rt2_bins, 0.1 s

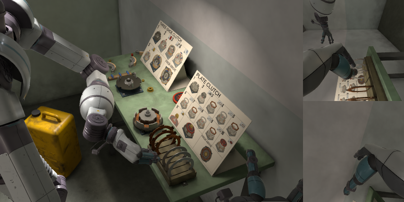R 700 -600 1231, 66 74 11, 74 -62 -24, 119, tips 21 -14 152, 30 130 154, 6 130 155. L 490 -225 944, 87 5 -50, -18 96 -22, 0, tips 22 -44 153, 25 -72 155, 9 -54 93. Camera 264 -1004 1827, 21 77 -61, 96 -26 0

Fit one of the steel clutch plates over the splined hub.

0 128 128 128 128 128 128 0 128 128 128 128 128 128 128 128 128 134 128 125 126 127 129 255 128 128 128 128 128 128 128 128 128
